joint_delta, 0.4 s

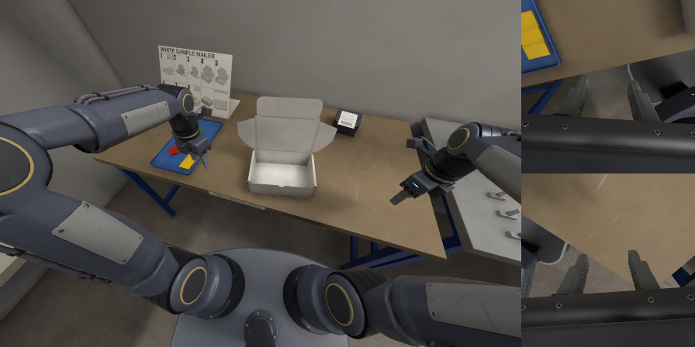R joints -12 -4 -32 106 -22 71 -43, 325 -391 152, 0 1 -100, 50 -87 0, 50. L joints -11 10 -7 102 -20 71 -19, 403 249 153, 0 1 -100, -50 -87 0, 50. Torso joints 390. Base. Head 6 55. Camera 41 3 614, 58 6 -81, 10 -100 0

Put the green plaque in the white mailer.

R501499499501500499498500 L499499501501500500502500 B551568500
